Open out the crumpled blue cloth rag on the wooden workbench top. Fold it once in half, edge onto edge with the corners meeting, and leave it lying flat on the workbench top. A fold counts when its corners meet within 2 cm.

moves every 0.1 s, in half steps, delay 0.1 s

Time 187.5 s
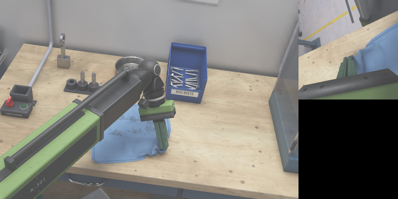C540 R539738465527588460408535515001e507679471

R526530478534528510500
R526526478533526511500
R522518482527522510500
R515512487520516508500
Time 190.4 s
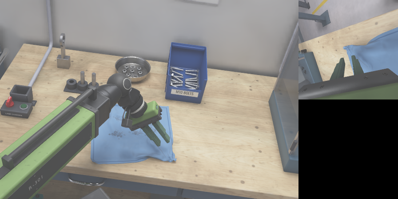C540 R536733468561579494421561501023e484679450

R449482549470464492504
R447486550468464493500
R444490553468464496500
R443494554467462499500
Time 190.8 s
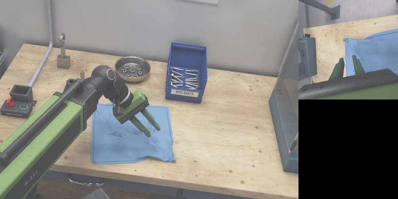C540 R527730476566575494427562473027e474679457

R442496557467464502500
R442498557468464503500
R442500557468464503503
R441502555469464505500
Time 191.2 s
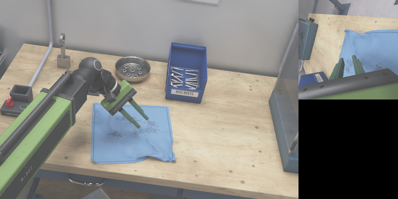C540 R518729486567574493435554447027e466679465

R441504555467464506500
R441504555467464506500
R442506557467464506500
R444506555469464508500
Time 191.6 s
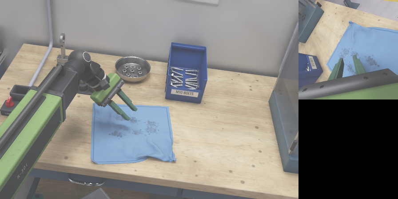C540 R508729495567574493447541425030e458679474

R444508555469462508500
R443510554470462509503
R443512554471462511500
R443512554471464511500
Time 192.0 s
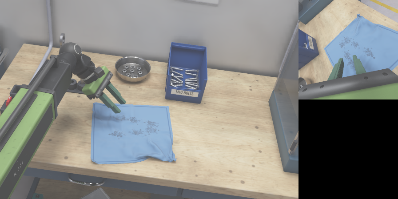C540 R498730504565576494464523410034e451679482

R444514553472464513500
R446516551472462516500
R447520550473462517500
R449522549475462520500
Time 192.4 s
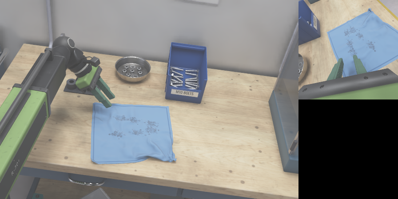C540 R489733513560580494484505401033e445679491

R457522543480468520500
R466518532485476516500
R478512521491484511500
hold
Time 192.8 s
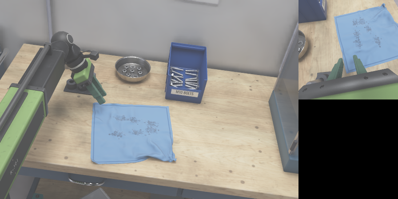C540 R482736519554584494500493400033e443679498

hold
hold
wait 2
R500514500504500512500
R502526499508498524500
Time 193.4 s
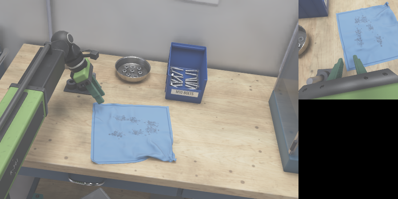C540 R481737520552586495504492400033e443679499

R502536499510498535500
R500536500511498539500
R499532498508498541500
R500528500506500543500
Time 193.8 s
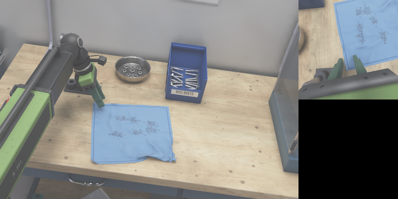C540 R481742520537593499506497400033e452679496

R500522500502500543500
R500516500500500542500
R500510500499500536500
R500504500498500528489
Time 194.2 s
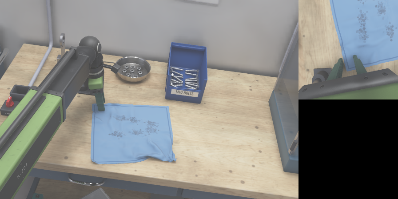C540 R481746520514599501507500400034e465679495

R500504503498500518500
R500502503500498510490
R501502504500498503490
R501502504500498500491
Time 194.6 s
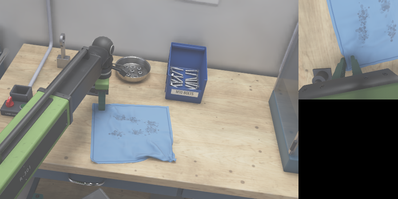C540 R481746519500600500507500400019e473679496

R499502506502498499493
R499502506502498499495
hold
R499502506502498499500
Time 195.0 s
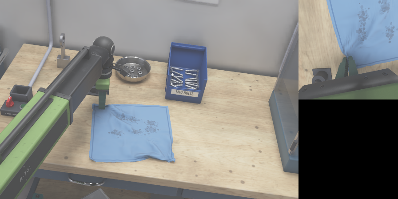C540 R481746519500600499508499400006e473679496

hold
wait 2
R503502500506500508500
R508500497513500518500
R511494492519500530500
